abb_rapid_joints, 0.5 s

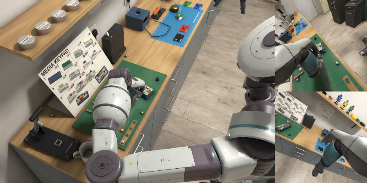R joints 102 132 -47 130 112 -70 12, 327 -561 405, 0 0 -100, 100 -9 0, 119, tips 21 -14 152, 30 130 154, 6 130 155. L joints 110 36 -91 108 99 -60 -31, 611 -31 75, 1 10 -99, 14 98 10, 2, tips 24 -41 134, 27 -71 136, 9 -55 81. Torso joints 440. Camera 262 696 1097, 27 -58 -77, -90 -43 1
T_ROB_R: MoveAbsJ [101.9,131.6,-46.7,129.7,111.7,-70.4,11.8], vmax, fine, tool0;
T_ROB_R: g_MoveTo 119.0;
T_ROB_R: Set_thumb [21.3,-13.6,151.9];
T_ROB_R: Set_index [29.9,129.6,153.6];
T_ROB_R: Set_middle [5.8,130.3,154.5];
T_ROB_L: MoveAbsJ [110.4,36.2,-90.8,107.8,99.4,-59.7,-31.0], vmax, fine, tool0;
T_ROB_L: g_MoveTo 1.6;
T_ROB_L: Set_thumb [24.2,-41.0,133.5];
T_ROB_L: Set_index [27.3,-70.7,135.9];
T_ROB_L: Set_middle [8.7,-55.4,81.4];
Set_torso [439.7];

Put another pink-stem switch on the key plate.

T_ROB_R: MoveAbsJ [102.0,131.6,-46.7,129.7,111.8,-70.4,11.8], vmax, fine, tool0;
T_ROB_R: Set_thumb [21.2,-13.5,151.9];
T_ROB_R: Set_index [30.0,129.5,153.6];
T_ROB_L: MoveAbsJ [110.5,22.2,-90.8,97.0,99.6,-59.8,-32.4], vmax, fine, tool0;
T_ROB_L: g_MoveTo 0.0;
T_ROB_L: Set_thumb [24.9,-45.8,131.7];
T_ROB_L: Set_index [27.8,-65.5,133.2];
T_ROB_L: Set_middle [8.7,-55.4,81.3];
